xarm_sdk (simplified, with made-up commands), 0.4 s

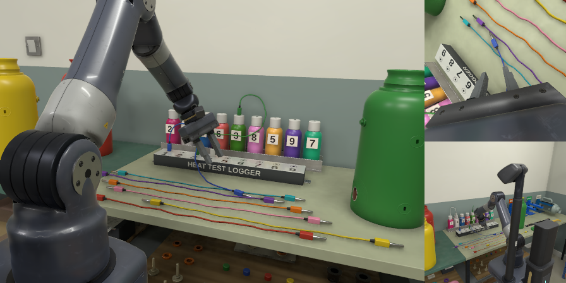R 569 -85 94, 4 -50 -87, -83 46 -30, 36. Base. Camera -302 -375 375, 92 31 -25, 33 -94 2
arm.set_servo_cartesian([569.3, -85.3, 94.4, -160.9, -23.3, -126.8])
arm.set_gripper_position(276)
base.move(0.0, 0.0, 0.0)

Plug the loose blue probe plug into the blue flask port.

arm.set_servo_cartesian([544.6, -144.8, 68.0, -173.2, -43.6, -114.9])
base.move(0.0, -0.1, 0.0)
